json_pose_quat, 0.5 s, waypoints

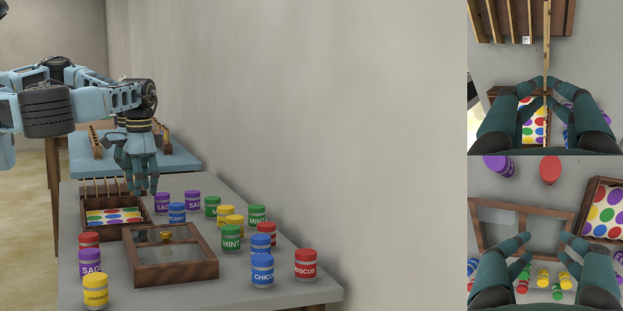R 381 -290 161, 0 0 -100, 0 100 0, 41, tips 19 -29 131, 19 29 131, -19 29 131, -19 -29 131. L 460 141 113, 1 2 -100, 99 -14 1, 0, tips 19 7 130, 19 -7 131, -19 -7 131, -19 7 130. Base. Camera 25 -1636 502, 39 90 -19, 91 -40 -1
{"right": {"position": [0.381, -0.290, 0.161], "rotation": [0.001, 0.000, 1.000, 0.000], "gripper": 0.041, "thumb": [0.019, -0.029, 0.131], "index": [0.019, 0.029, 0.131], "middle": [-0.019, 0.029, 0.131], "ring": [-0.019, -0.029, 0.131]}, "left": {"position": [0.460, 0.141, 0.113], "rotation": [0.005, -0.755, -0.656, -0.012], "gripper": 0.000, "thumb": [0.019, 0.007, 0.130], "index": [0.019, -0.007, 0.131], "middle": [-0.019, -0.007, 0.131], "ring": [-0.019, 0.007, 0.130]}, "base": [0.000, 0.000, 0.000]}

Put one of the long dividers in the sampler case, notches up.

{"right": {"position": [0.381, -0.291, 0.160], "gripper": 0.042}, "left": {"position": [0.396, -0.018, 0.097], "rotation": [0.012, -0.754, -0.656, -0.012], "thumb": [0.019, -0.007, 0.122], "index": [0.019, 0.015, 0.117], "middle": [-0.019, 0.015, 0.117], "ring": [-0.019, -0.014, 0.118]}}
